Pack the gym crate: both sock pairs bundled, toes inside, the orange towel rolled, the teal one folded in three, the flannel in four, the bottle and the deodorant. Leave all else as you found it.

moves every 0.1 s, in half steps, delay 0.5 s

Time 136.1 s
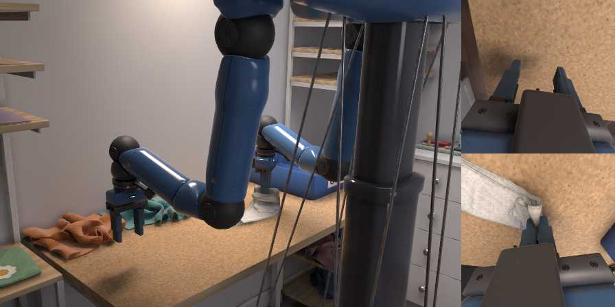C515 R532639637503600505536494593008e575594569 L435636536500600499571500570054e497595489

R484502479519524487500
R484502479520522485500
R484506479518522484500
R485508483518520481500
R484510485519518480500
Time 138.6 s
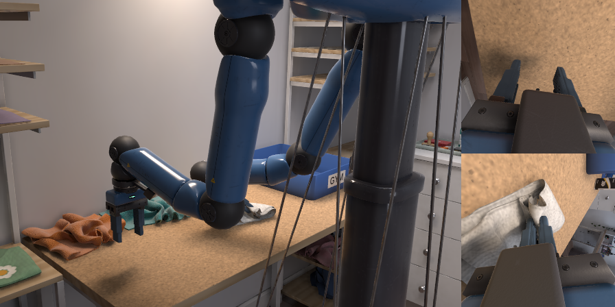C515 R518648621564565541554424535009e552589568 L435636536500600499571500570054e497595489

hold
hold
hold
hold
hold
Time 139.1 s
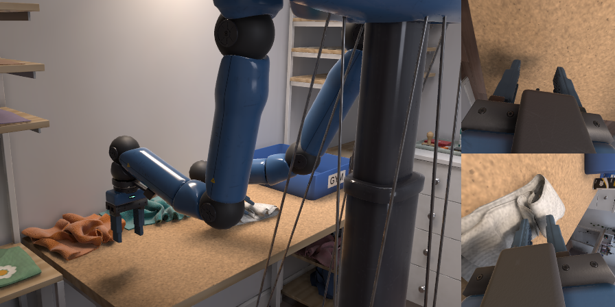C515 R518647620565564542554423534026e552589568 L435636536500600499571500570054e497595489

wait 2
R489492491498498506500
R479482485498494512505
R479476485498492519500
R482474488494490523508
R489476494489488527500
R500478500483490527511
R509482505481490526500
R509484508484490526513
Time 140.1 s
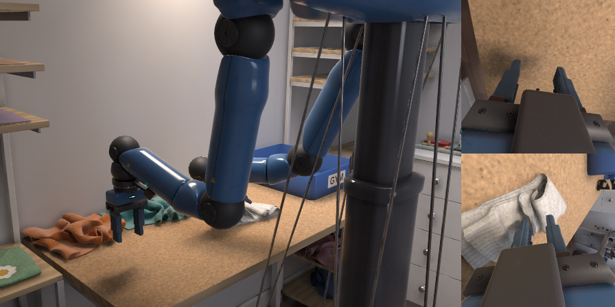C515 R514645618559568543557427537026e553589567 L435636536500600499571500570054e497595489

R512488507484490526500
R512492507481490526515
R514496509480490522500
R517500511478488518500
R520502514476486517500
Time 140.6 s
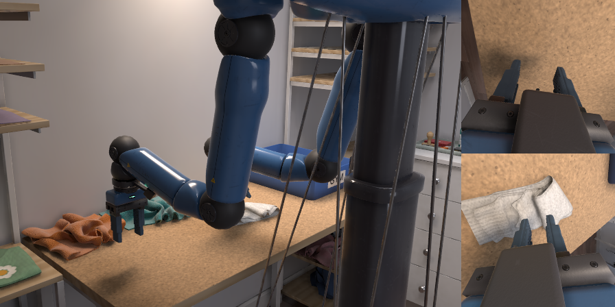C515 R514639618536586537569449552026e565593564 L435636536500600500571500570054e497595489

R524502515475486515504
R527504517473486514500
R529504521473484514500
R531502522476484514500
R532502524476486514503
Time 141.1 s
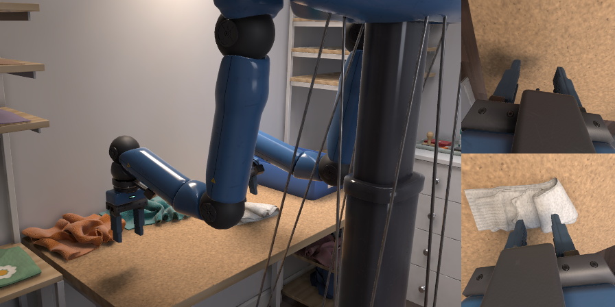C515 R517637620513597521571476566041e574595563 L435636536500600500571500570054e497595489

R528504520480490512500
R520504516485492509500
R512502507
hold
R500498500
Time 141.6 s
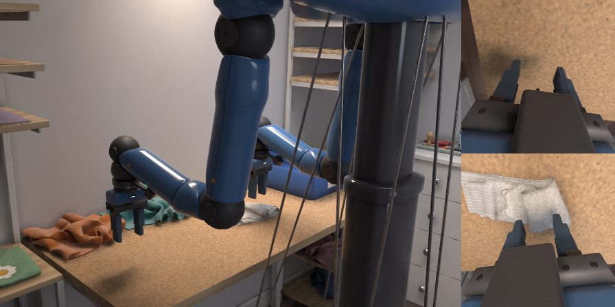C515 R525638625497600498562504579048e576595565 L435636536500600500571500570054e497595489

hold
hold
hold
R502506504499496502500
R505514509497492503500
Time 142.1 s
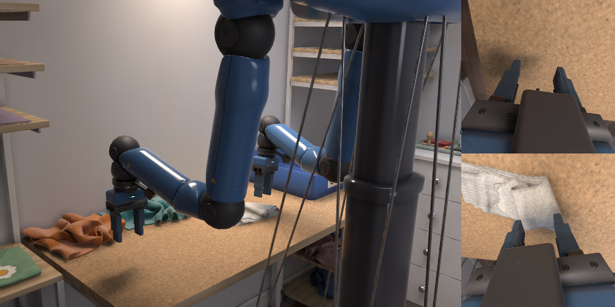C515 R529639628492599488557514581048e576594569 L435636536500600499571500570054e497595489

R508522512495488503500
R507528513493484505500
R506532512493482505500
R505534507493482505500
R503534503
R500532500
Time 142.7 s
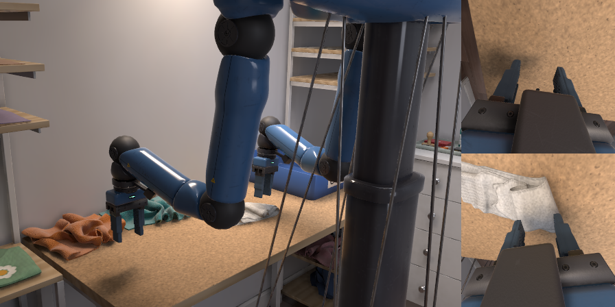C515 R529640629492599487555515582048e576594570 L435636536500600500571500570054e497595489

R501526498500500500500
R501520498
R500510500
hold
hold
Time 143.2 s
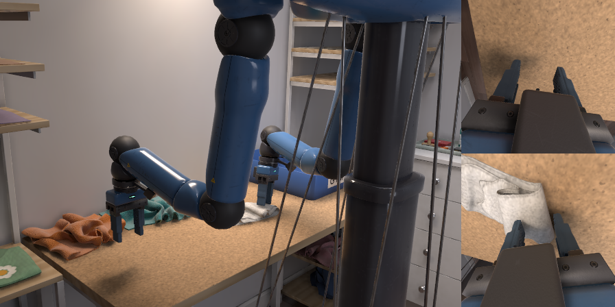C515 R531649632490597480542522588048e575593573 L435636536500600499571500570054e497595489

R500502497493500502490
R498502496488500506483
R497500495484500507500
R496502492484500507476
R496502492484500507500
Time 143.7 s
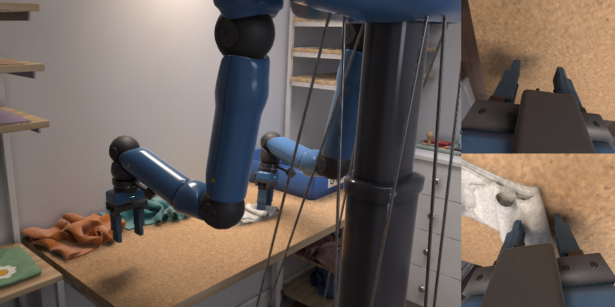C515 R531653632490597480542523588049e575593573 L435636536500600500571500570054e497595489

R497500495485500509490
R498500496485500509492
R500502497487500507490
R498502499489500504491
R498502499493500502493
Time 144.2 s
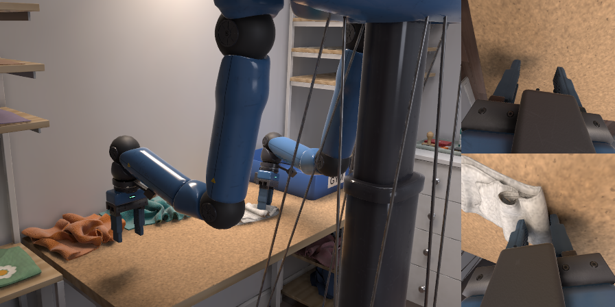C515 R530653631486594469541534585030e574593577 L436636536500600500571500570054e497595489

R498502499499500502494
R500504500500500500495
R500504500500500500495
R500504500500500500495
hold
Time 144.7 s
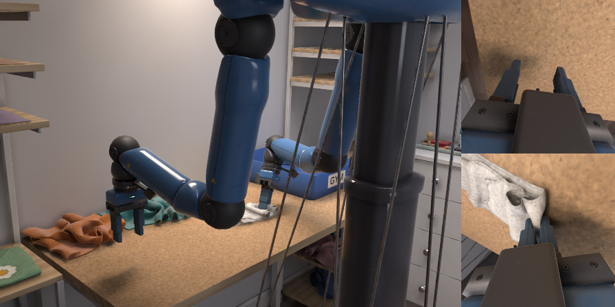C515 R530653630480588457538547580012e573591582 L436636536500600500571500570054e497595489

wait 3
R498492499508502496500
R495480496513506493500
R494470492519508490500
R490464490523510488500
R487466487526512487500
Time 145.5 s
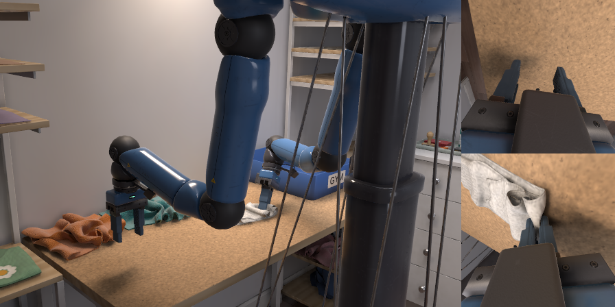C515 R530653629479587456537549579010e573591583 L435636536500600500571500570054e497595489

R484472487524514486500
R483476489524516486500
R484480487524516486500
R483482486523516488500
R481484485524518486500
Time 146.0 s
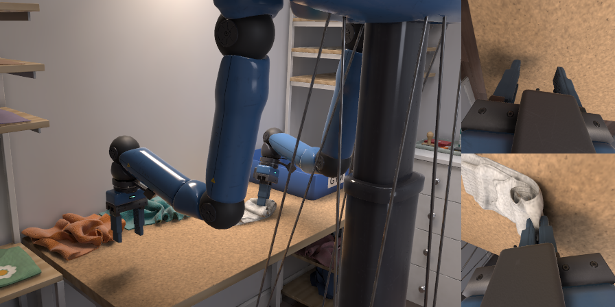C515 R529647628484594469545535582009e575593575 L435636536500600499571500570054e497595489

R480488484524518486500
R478494482523516485500
R478498482521516484500
R477500484522518482500
R475500483521518481500
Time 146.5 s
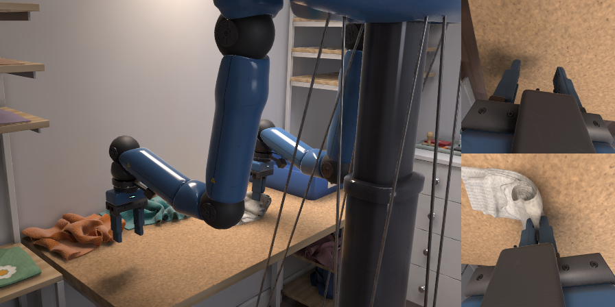C515 R524641624493600494559509580009e577595566 L435636536500600499571500570054e497595489

R473500483519516480500
R471502482519516480500
R470502483521518481500
R471502482521518481500
R473504483519516480500
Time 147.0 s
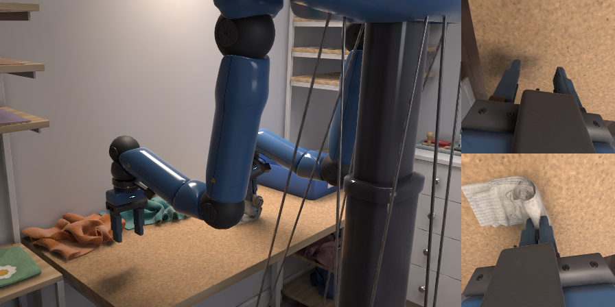C515 R518639620510598515571482568009e575595563 L435636536500600499571500570054e497595489

R473510483516514477500
R470514483513514475500
R470520483513514475500
R470522483515512476500
R473524483512508476500
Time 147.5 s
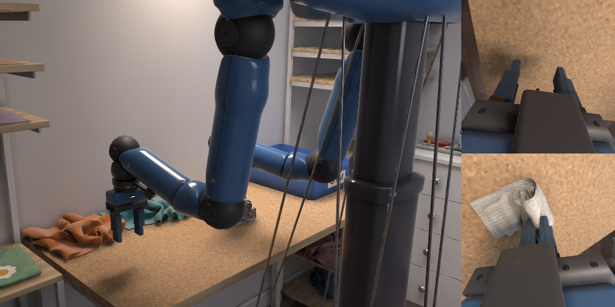C515 R510640615531590531575457550009e565593565 L435636536500600499571500570054e497595489

R475524483511506478500
R480520486508504484500
R486514489506502489500
R495508493
hold
